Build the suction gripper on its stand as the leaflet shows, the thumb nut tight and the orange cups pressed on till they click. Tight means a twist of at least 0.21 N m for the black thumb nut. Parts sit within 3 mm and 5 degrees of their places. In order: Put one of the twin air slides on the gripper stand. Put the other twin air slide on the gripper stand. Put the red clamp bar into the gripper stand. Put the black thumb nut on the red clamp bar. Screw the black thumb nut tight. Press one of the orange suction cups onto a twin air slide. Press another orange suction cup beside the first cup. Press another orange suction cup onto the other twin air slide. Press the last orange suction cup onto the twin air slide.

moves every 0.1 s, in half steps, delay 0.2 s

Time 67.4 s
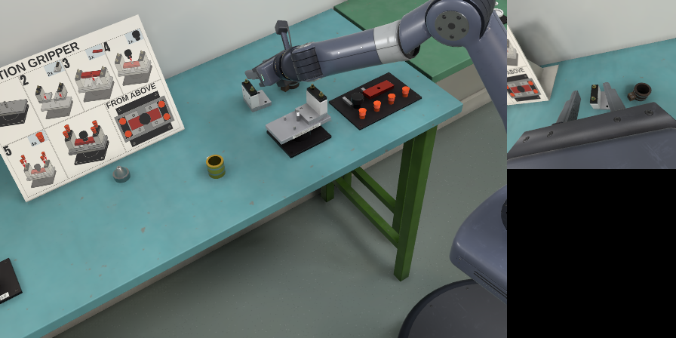C547 R484724539450556567579496562046e577644468

R487526505484524495500
R490524503486516496500
R497518502492508498500
R500514500
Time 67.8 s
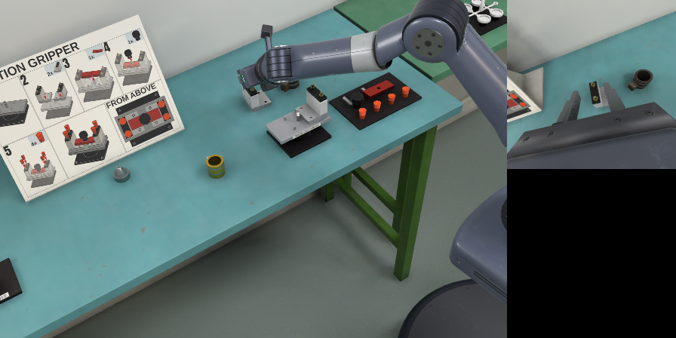C547 R480731541467566568589498545046e568652469

R503506501
hold
hold
hold
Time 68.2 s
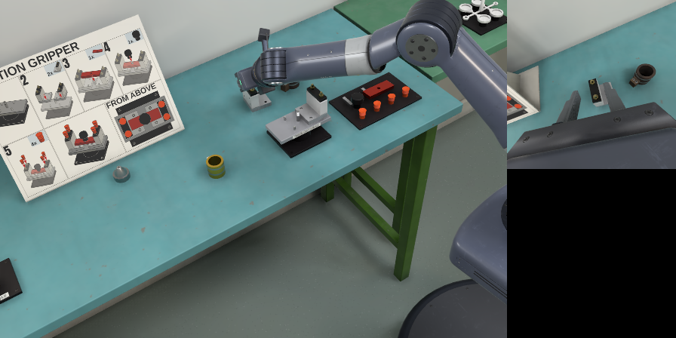C547 R480733541470567567590498543046e566655470

hold
hold
R504496500
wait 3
R499520510
R495544519
R494560526
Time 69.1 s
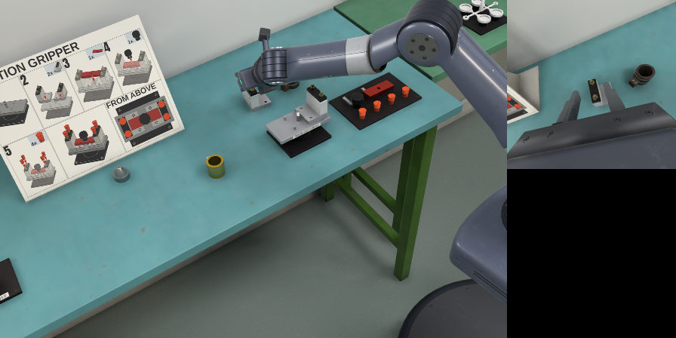C547 R480733541469567567590498543046e565656470

R494560526
R498552517
R499536507
R503516501
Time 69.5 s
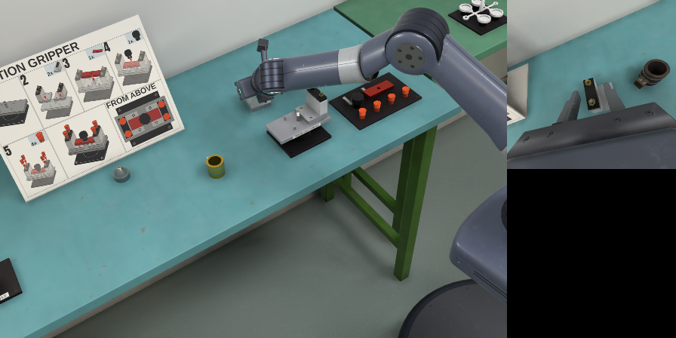C547 R478745546470568567590498543046e562663474

R502504499
hold
R502498499500500500460
R502498499500500500460
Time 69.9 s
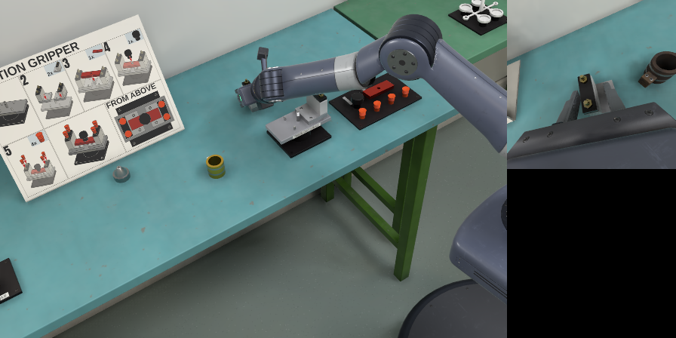C547 R478751547469567567590498543046e560666475

R502498499500500500460
R503498501500500500464
hold
R504498500
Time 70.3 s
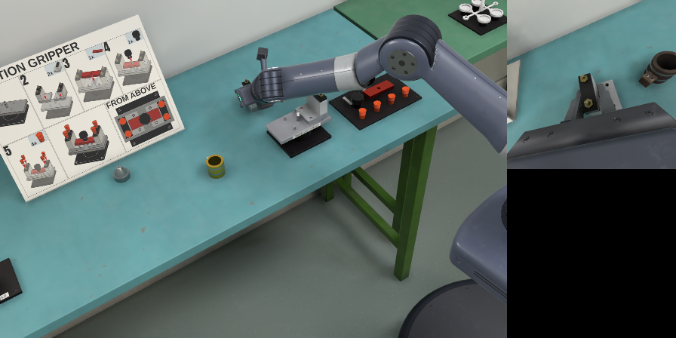C547 R477751547470567567590498543022e560667475

hold
hold
R503474498
R504452491
R510442472500498500500
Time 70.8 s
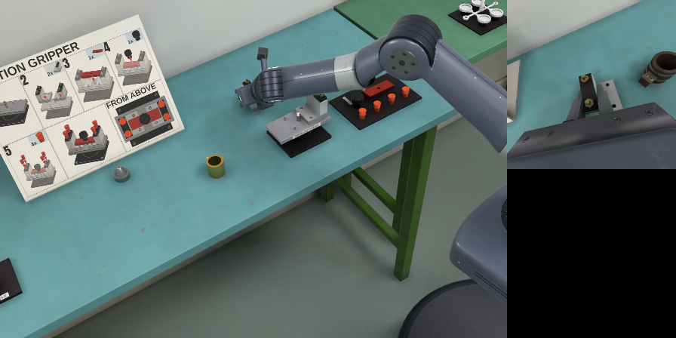C547 R478750547470568567590498543022e560666475

R517448449499496498500
R524452427499496498500
R528460414499496498500
R529464408499494498500
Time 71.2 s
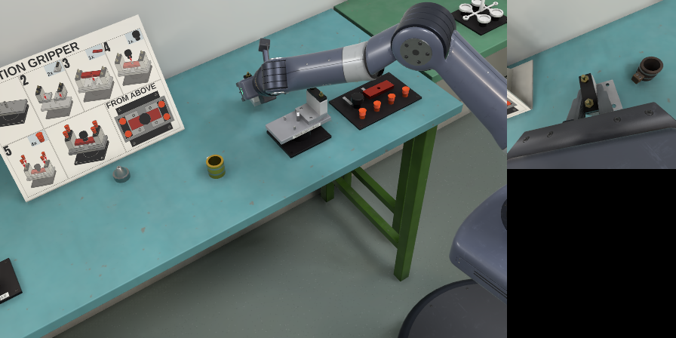C547 R480739539469568566590498544022e564658471

R530464406500492500500
R530466406500492500500
R528470411500492500500
R521488431501494502500
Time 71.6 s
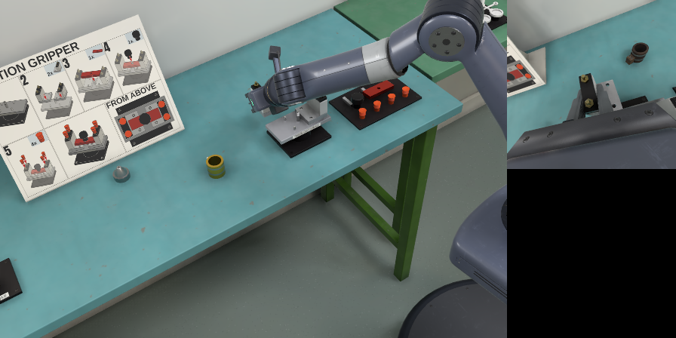C547 R486732519466568565587497549022e572645460

R515508453499496503500
R510516476
R505514493
hold
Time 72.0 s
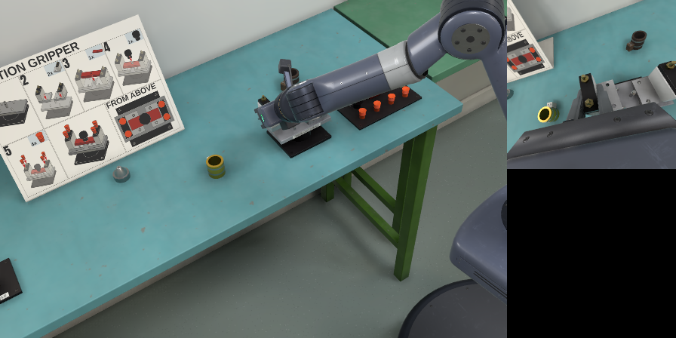C547 R490731505462568563585498553022e577639452

hold
hold
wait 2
R516498507
R527498515502500499500
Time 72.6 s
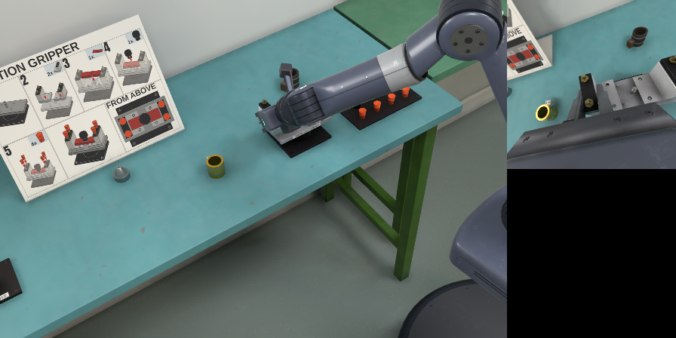C547 R490732505462568563585498553022e577639453

R527502515
R517506509
R510508506
R505508502
